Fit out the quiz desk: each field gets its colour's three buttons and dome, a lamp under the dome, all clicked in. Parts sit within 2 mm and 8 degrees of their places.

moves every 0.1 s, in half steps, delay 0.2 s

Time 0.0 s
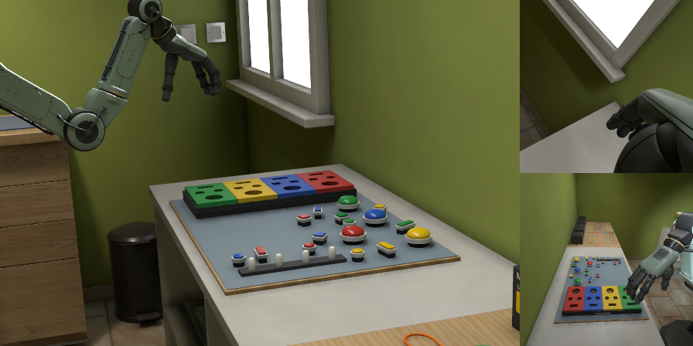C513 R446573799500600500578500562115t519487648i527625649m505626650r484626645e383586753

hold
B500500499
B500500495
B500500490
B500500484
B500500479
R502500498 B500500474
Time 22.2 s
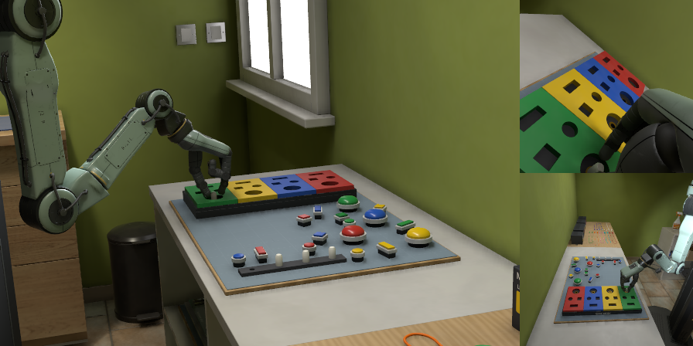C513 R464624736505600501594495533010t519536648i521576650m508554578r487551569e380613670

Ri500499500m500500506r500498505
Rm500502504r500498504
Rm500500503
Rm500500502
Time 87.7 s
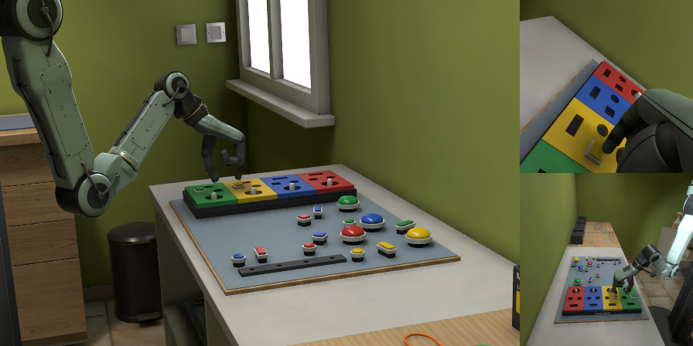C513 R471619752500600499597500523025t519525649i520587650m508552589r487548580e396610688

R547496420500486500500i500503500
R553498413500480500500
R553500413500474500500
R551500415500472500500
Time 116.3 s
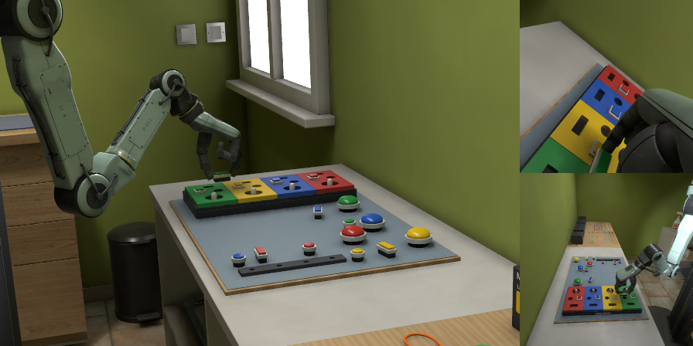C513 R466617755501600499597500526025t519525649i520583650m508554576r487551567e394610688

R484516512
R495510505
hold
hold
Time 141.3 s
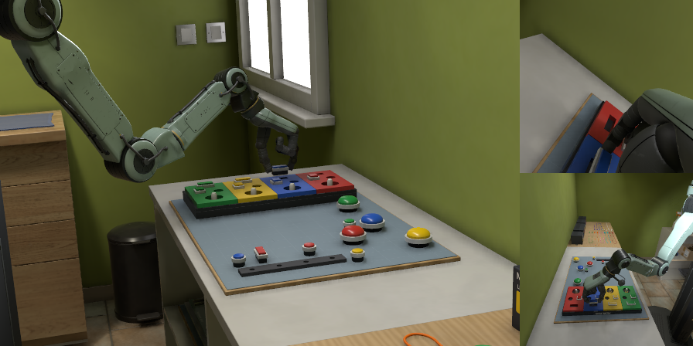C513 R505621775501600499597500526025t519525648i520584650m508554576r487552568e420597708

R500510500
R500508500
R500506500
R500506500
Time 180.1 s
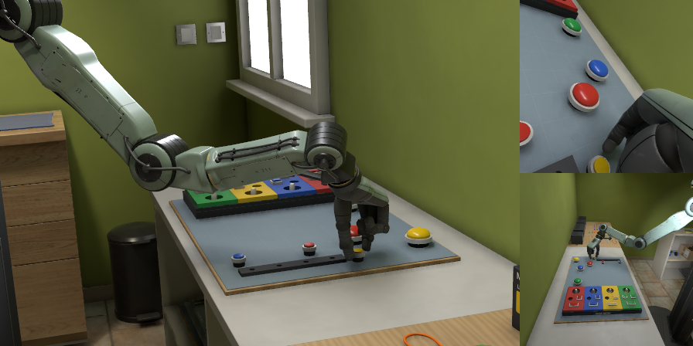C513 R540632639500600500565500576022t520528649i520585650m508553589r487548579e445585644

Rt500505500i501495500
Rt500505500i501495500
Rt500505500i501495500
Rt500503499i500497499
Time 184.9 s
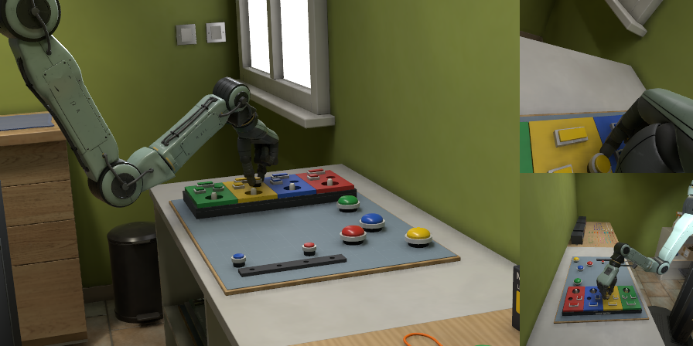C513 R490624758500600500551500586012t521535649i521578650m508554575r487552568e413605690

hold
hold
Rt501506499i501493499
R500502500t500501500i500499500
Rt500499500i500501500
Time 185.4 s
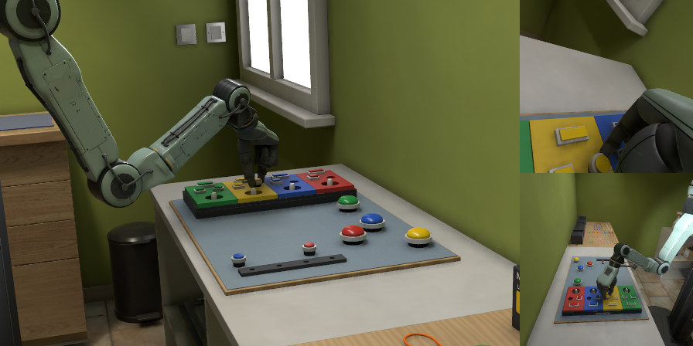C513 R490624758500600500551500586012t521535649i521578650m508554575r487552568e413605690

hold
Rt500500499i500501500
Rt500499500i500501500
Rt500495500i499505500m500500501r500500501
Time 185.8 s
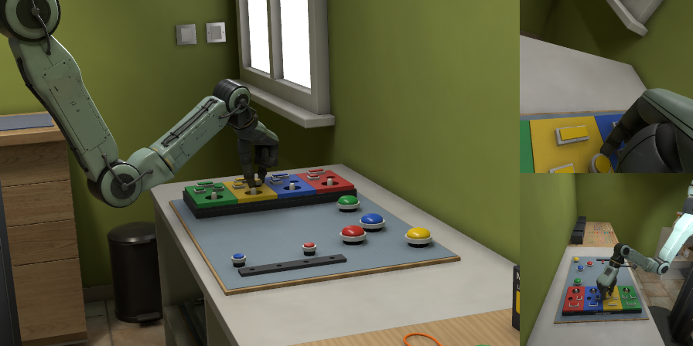C513 R490624758500600500551500586015t521533649i521579651m508554575r487552568e413605690

Rt500494500i499507499m500499506r500498505
Rt500496500m500498509r500497508
Rt499499500i499502500m500498509r500497508
R500498500i499499500m499500507r500499506
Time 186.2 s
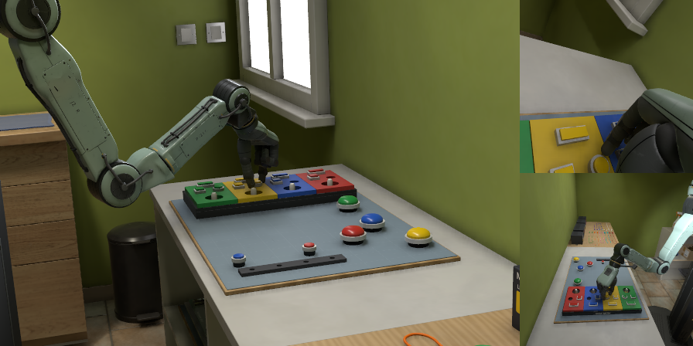C513 R490624758500600500551500586021t520529649i520584650m508553578r487551570e412605690

R500488500i500498500m500500503
R499478498m500501502r500500502
R494478486m500501502
R486484475
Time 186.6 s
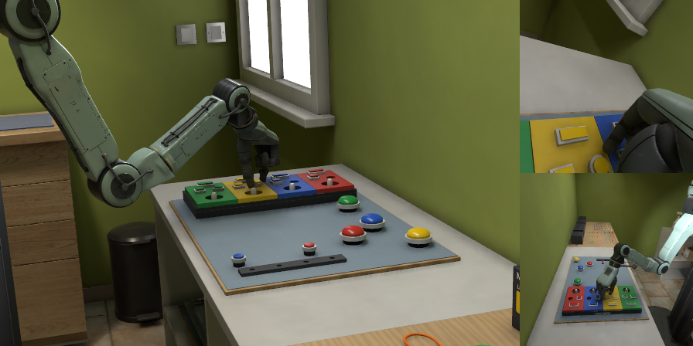C513 R490623758500600500551500586022t520528649i520586650m508552587r487549578e413605690

R483492470
R485498471
R493506481
R498514493
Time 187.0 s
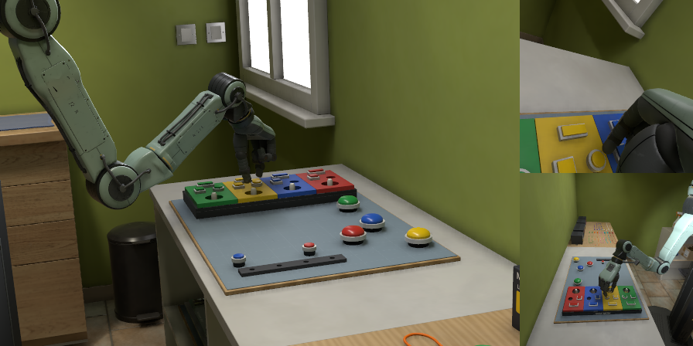C513 R487620754501600500551499586022t520528649i520585650m508552589r487548579e411606688

R502522501
R501526502
R500536500
R501544498
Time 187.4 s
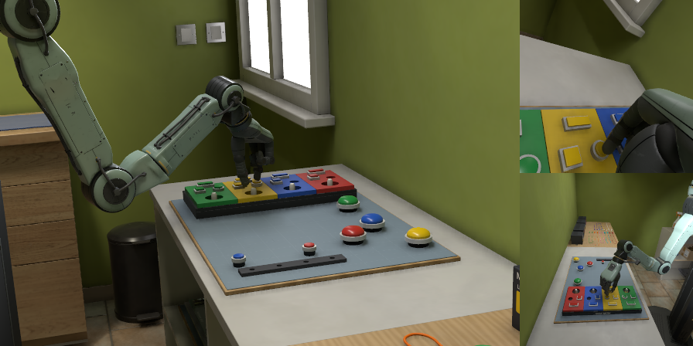C513 R487621752501600501551499586021t520528649i520583649m508552589r487548579e410607686

R501544498i499504502
R499538498
R497524495i499507503
R495510495
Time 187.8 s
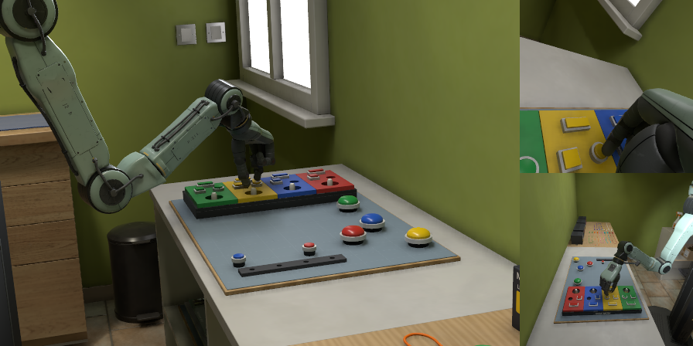C513 R487622752503600504551495586020t520528649i520580648m508552589r487548579e408607686

R497498497492500506500i499507502
R498488499
R499488502
R500492500i500498499
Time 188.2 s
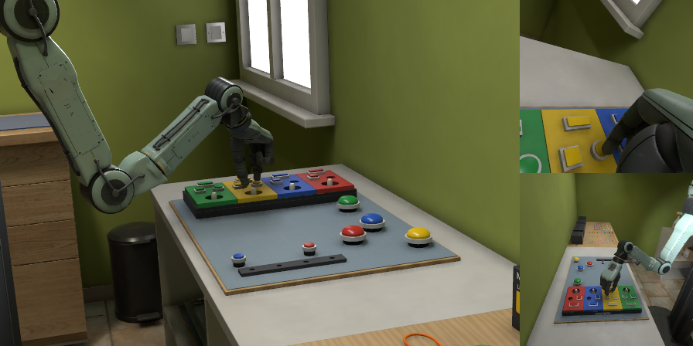C513 R486621751501600502551498586022t520528649i520585651m508553589r487548579e409607686

Ri500497499
Ri500497499
R500500500t500499500i500500499
R500492492t500495500i500504500
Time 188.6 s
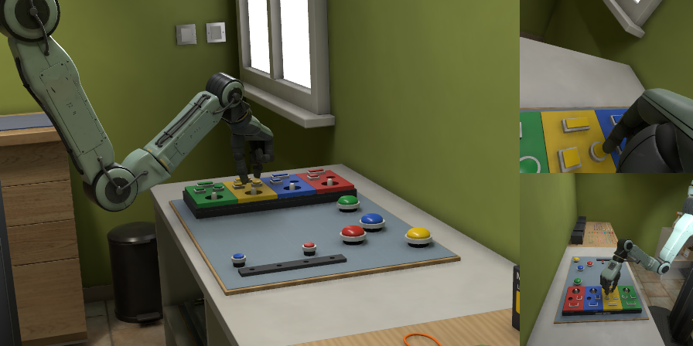C513 R486620751500600500551500586023t520528649i520586650m508553589r487548579e411607687

R498484479t500492500i500508500
R498484449500502500500t500490500i500509500
R497490422500504500500
R495496405500510500500
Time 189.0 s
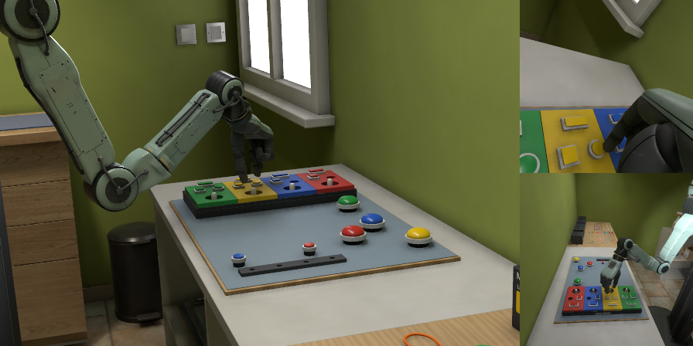C513 R486618749500600500551500586029t519523649i520589650m508553589r487548579e411607686

R495500399500516500500i500501500
R494502396499520502500
R494500395498524501500
R494500395498526501500
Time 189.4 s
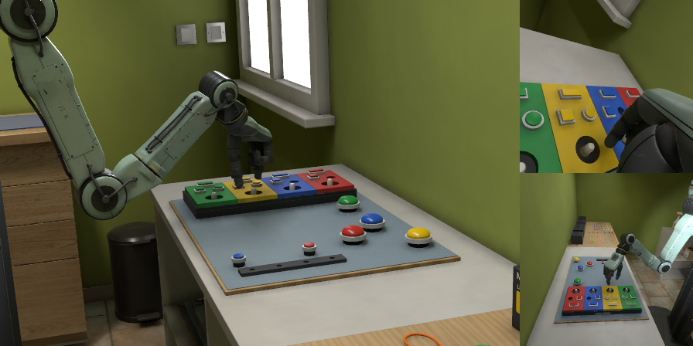C513 R485617730501600501557499582039t519517649i520595650m508553589r487548579e405609679

R494502395498528499500
R496502395498530499500
R496500395498530501500
R496500395498530501500
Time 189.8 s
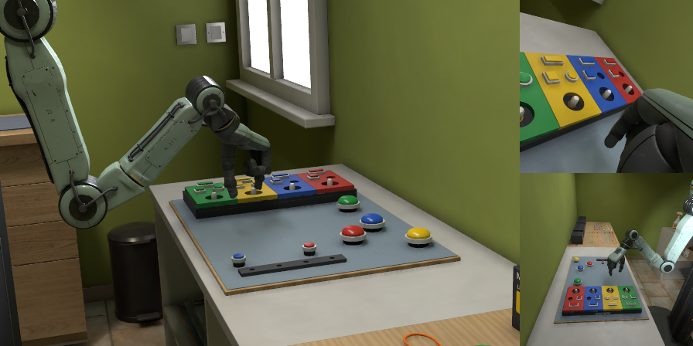C513 R484617707500600501572499569039t519516649i520595650m508553589r487548579e397611672

R496500395498530501500
R494502395498528501500
R494500395498528499500
R494500395498526499500
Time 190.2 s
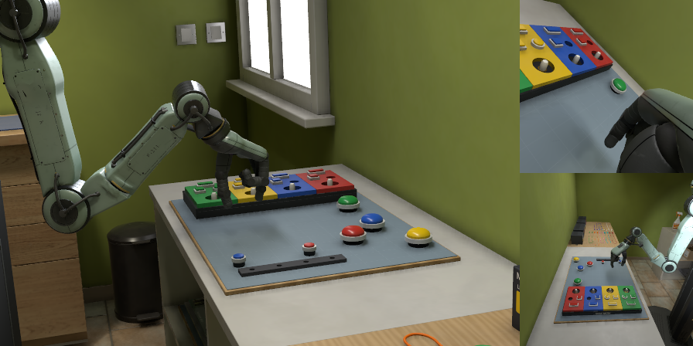C513 R483617684500600501586500551039t519516649i520595650m508553589r487548579e392612669

R496502395498524501500
R496504395498522501500
R498506398498518501500
R498516412498510499500
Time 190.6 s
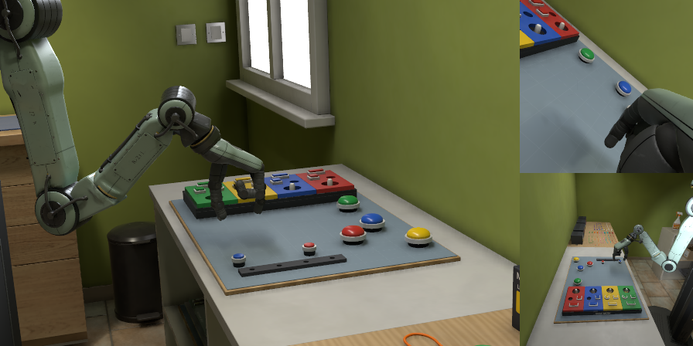C513 R481617661500600501594500534039t519516649i520595650m508553589r487548579e390612667

R498528433498504499500
R499530460
R499524483
R499514496
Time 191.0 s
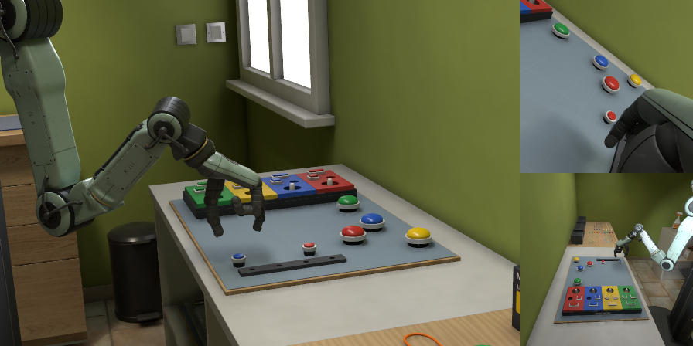C513 R481620642500600501597499526039t519516649i520595650m508553589r487548579e391612664

hold
hold
hold
R502508501t500504500i500497500
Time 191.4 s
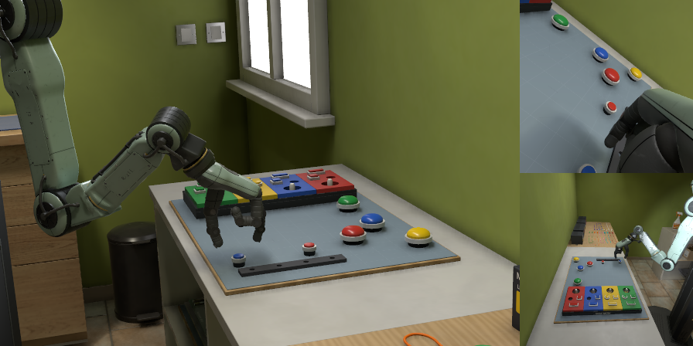C513 R480624640500600500597500525039t519516649i520595650m508553589r487548579e390612664

R502518501t500505500i500495500
R500524500498502499500t500505500
R499528502t500504500i500495500
R499528502t500504500i500495500
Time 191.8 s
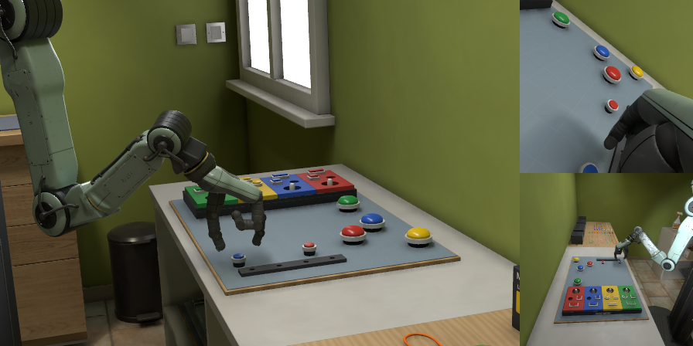C513 R481626640500600500597500525033t519520649i520592650m508553589r487548579e389612665

R500522500t500504500
R500516500t500504500i500496500
R500512500t500504500i500496500
R500506500t500504500i500496500
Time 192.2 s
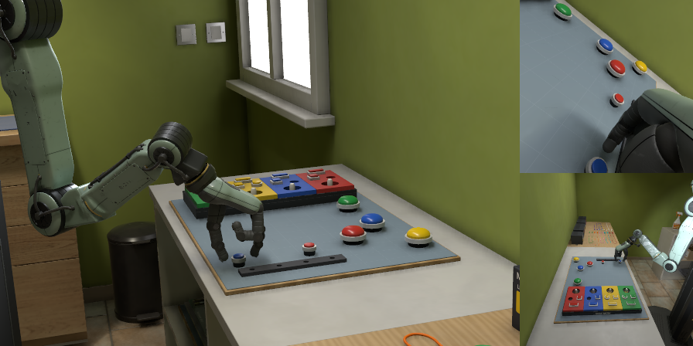C513 R481632640500600499597500525026t519525649i520587650m508553589r487548579e386612666

Rt500504500i500495500
Rt500504500i500495500
Rt500504500i500495500
Rt500505500i501495500
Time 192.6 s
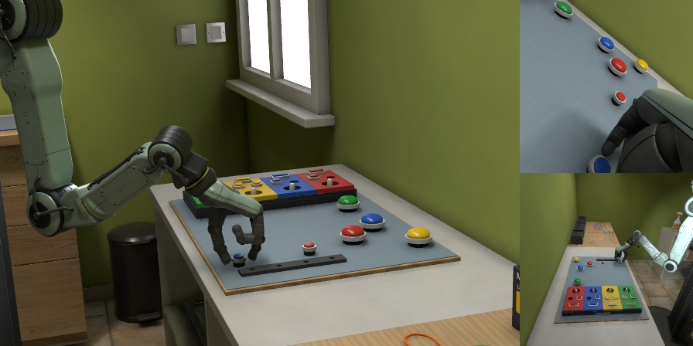C513 R481633640500600499597500525019t520529649i520581650m508553589r487548579e385612667

Rt500505500i501495500
Rt500502499i500498499
Rt501506498i501494498m500500499r500500499
Rt501511497i501489497m500500496r500500496
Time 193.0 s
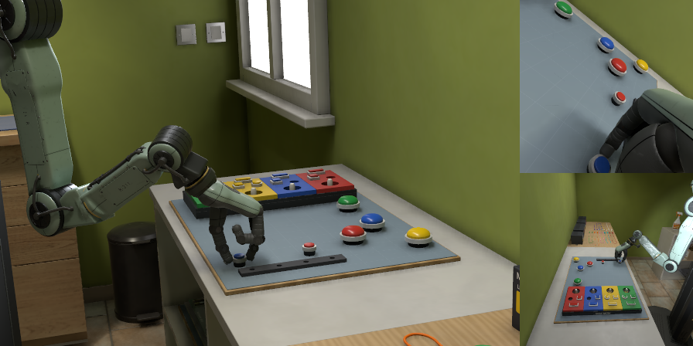C513 R481633640500600499597500525013t519533649i521578651m508553589r487548579e385612667

R499488502t501513497i502488497
R501472504m500500496r500500496
R507452521m500500496r500500497
R511440541499498502500m500500496r500500497
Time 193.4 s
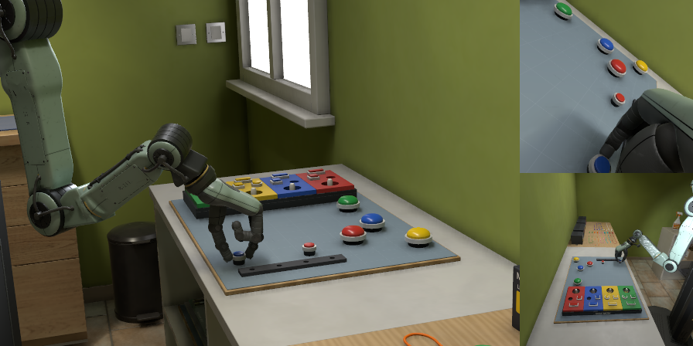C513 R481631640500600499597500525012t519534648i521576650m508553586r487548576e386612667

R517446565499492502500m500500496r500501497
R524462586502488501500
R527476597502484501500t502512497m500500496r500501497
R526488601502482501500
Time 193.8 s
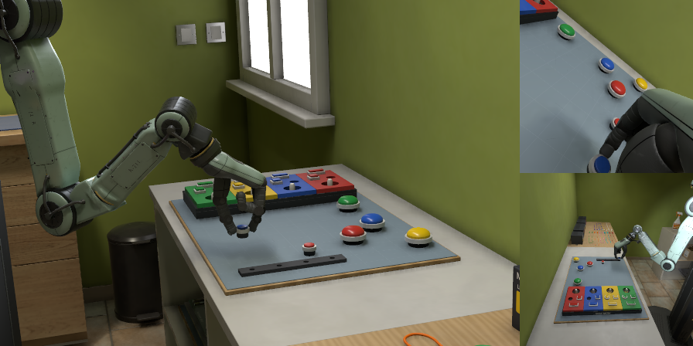C513 R484620651500600499596501528012t519534648i521576650m508553580r487549572e391612665

R528496601502480501500m500501497r500501497
R528500601502478501500
R528502601502476499500
R528502601502476499500r500501499
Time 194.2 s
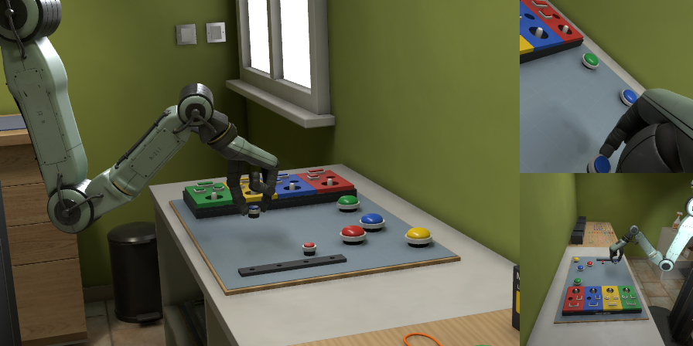C513 R490617673499600499591501541012t520534648i521576650m508554577r487550568e396611667

R528500601502476499500
R528500599502474499500
R528502601502474501500
R528502601502474501500
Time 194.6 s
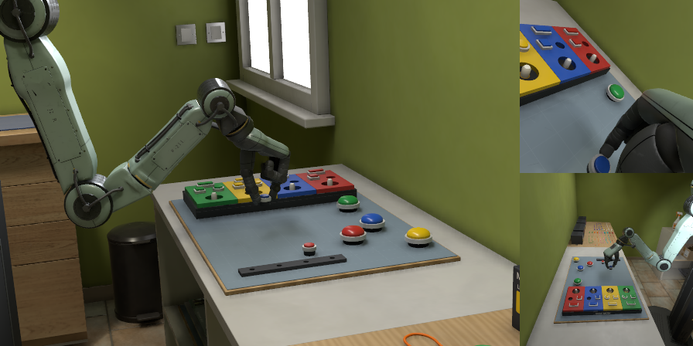C513 R495617695500600499582501557012t520534648i521576650m508554576r487551567e403610671

R528500601502474499500
R528500601502476499500
R528500601502478499500
R530500602502478499500
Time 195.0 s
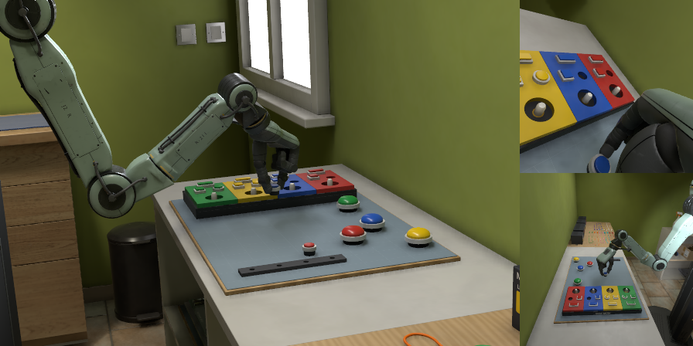C513 R501617718499600499569501572012t520534648i521576650m508554576r487551567e413607676

R528500599502480499500
R528500599502482499500
R528500599502484501500
R528502599502488499500
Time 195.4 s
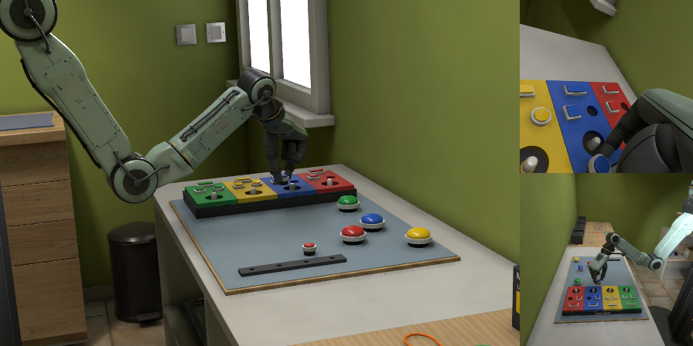C513 R507617740499600499557501582012t520534648i521576650m508554576r487551567e423602685

R525506588502494499500
R520508570501498498500
R512512545
R508516523502500499500t503512497
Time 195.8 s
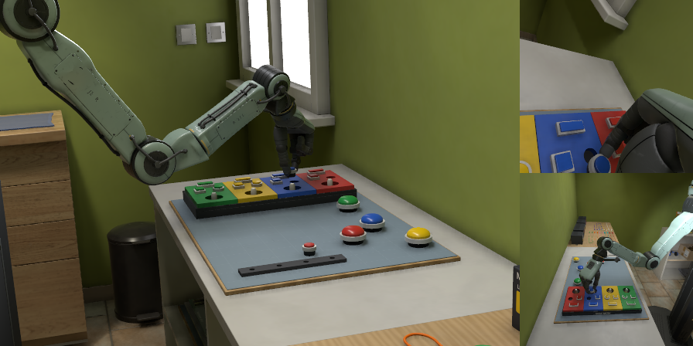C513 R513618761499600499551502586012t520534648i521576650m508554576r487551567e431595695

hold
hold
hold
hold
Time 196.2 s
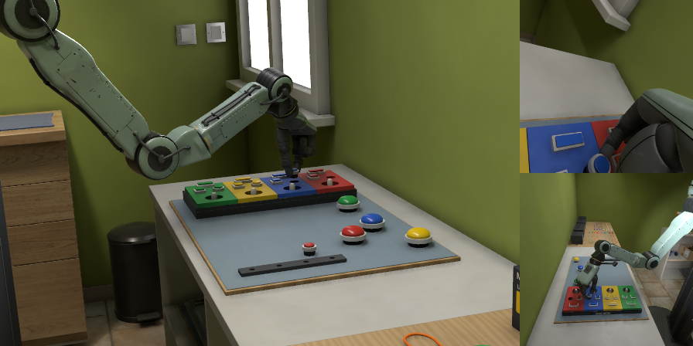C513 R514620765499600499550501586012t521534648i521576650m508554576r487551567e433593699

R501504498
R503508497
R503510497
R501510498
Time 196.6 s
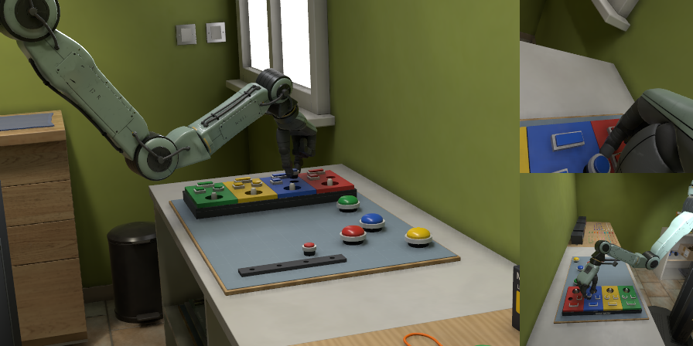C513 R514621765499600500551501586012t521534648i521576650m508554576r487551567e433593698

R500510500
R500508500
R500506500
R500506500
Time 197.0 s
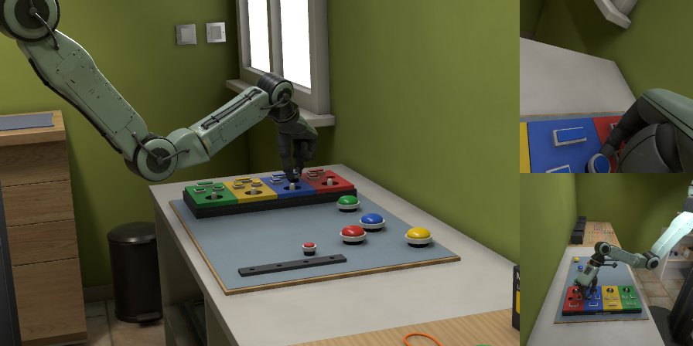C513 R515623765499600500551501586012t521534648i521576650m508554576r487551567e432594698

R500504500501500498500
hold
hold
R500500500t501509498i501491498
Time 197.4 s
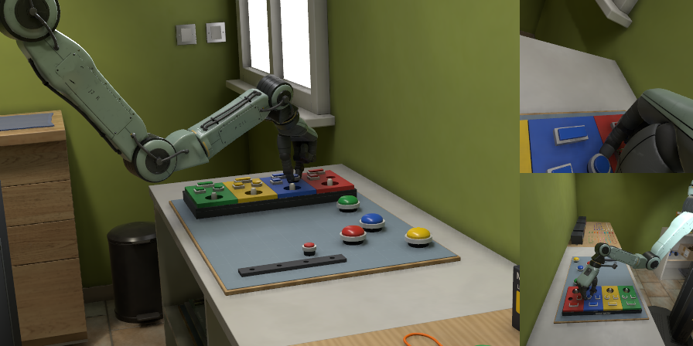C513 R515624765500600500551500586012t521534648i521576650m508554576r487551567e432594698

Rt500503499i500497499
Rt500499500i500501500
hold
Rt500499500
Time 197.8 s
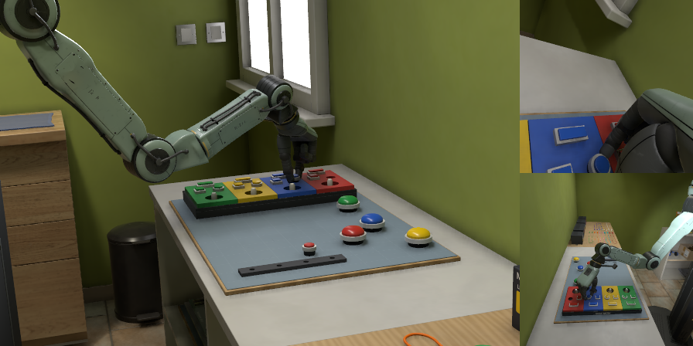C513 R515624765500600500551500586014t521533648i521577650m508554576r487551567e432594698

Ri500501500
Rt500497500i499503500
Rt500495500i499506500m500499504r500499504
Rt499496500m500500507r500498506
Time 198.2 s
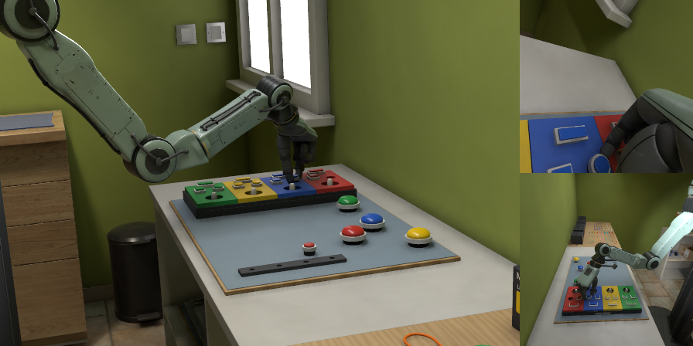C513 R515624765500600500551500586016t521532648i521579650m508554576r487551567e432594698

Rt499499500m500500507r500499507
Rt499500500m500500507r500499507
R500490500m500498505r500499506
R499480498m500499504r500499504
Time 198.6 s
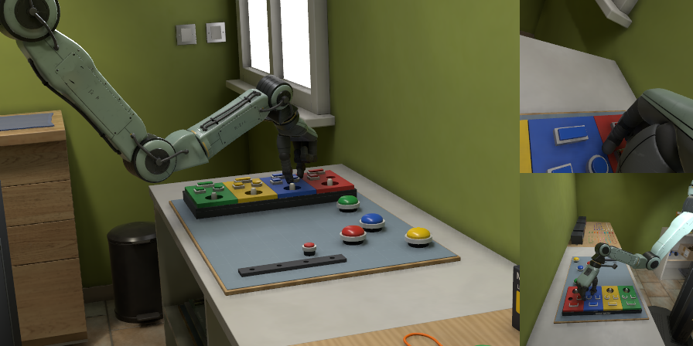C513 R515624765500600500551500586022t520528648i520585650m508553583r487550574e432594698

R491478487
R484484475m500501502r500500501
R482492468
R483500470499500502500
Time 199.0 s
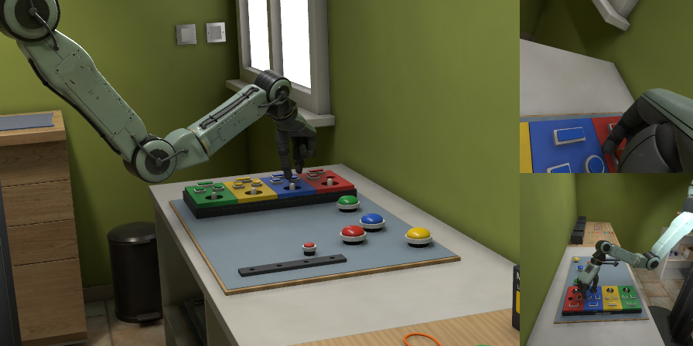C513 R513621763500600500551500586022t520528648i520585650m508552588r487548579e432594697

R490508483
R498514493
R500522500
R502528501i499500500
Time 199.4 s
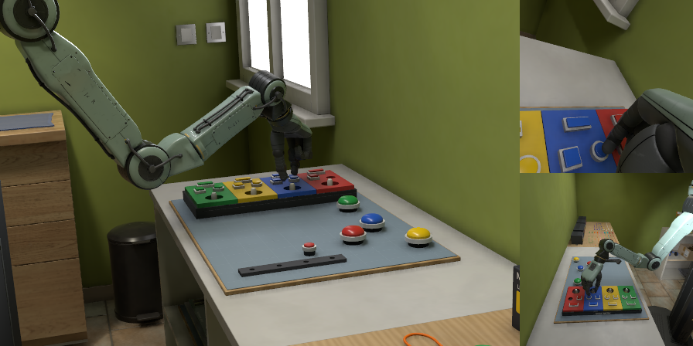C513 R510621758500600500551500586022t520528648i520585650m508553589r487549579e429597694

R502538501
R501546498
Ri499504501
R499540496i499505502
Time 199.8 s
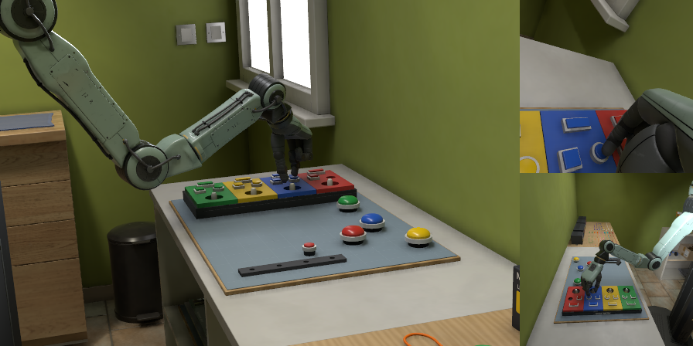C513 R511622759502600503550497586020t520528648i520581649m508553589r487549580e428597694

R497526495i499506502
R495510495i498507503
R497498497i499506502
R501488498i499505501
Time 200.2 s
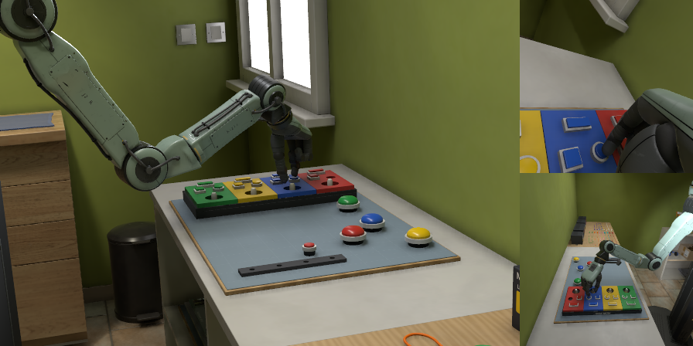C513 R511622758501600503550497586021t520528649i520583649m508553589r487549580e428598693

R502488501
Ri500499499
Ri501497499
hold
